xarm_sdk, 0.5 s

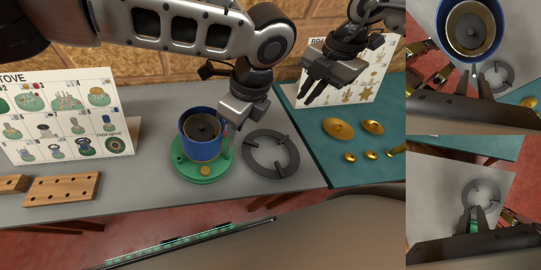R 357 -368 232, 0 0 -100, -96 -27 0, 14. L 309 -147 217, 2 1 -100, 57 -82 0, 21. Base. Head -14 55. Camera 109 -17 520, 55 -14 -82, -24 -97 0
right.set_servo_cartesian([357.1, -367.7, 231.5, -179.8, -0.1, -74.2])
right.set_gripper_position(109)
left.set_servo_cartesian([308.8, -146.7, 217.3, 179.8, -1.0, 34.5])
left.set_gripper_position(162)
base.move(0.0, 0.0, 0.0)
head.move(-13.9, 55.4)

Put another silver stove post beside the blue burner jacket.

right.set_servo_cartesian([357.2, -367.6, 231.5, -179.9, -0.1, -74.2])
left.set_servo_cartesian([321.4, -52.9, 242.2, 180.1, -0.6, 27.1])
left.set_gripper_position(191)
base.move(-0.1, 0.0, 0.0)
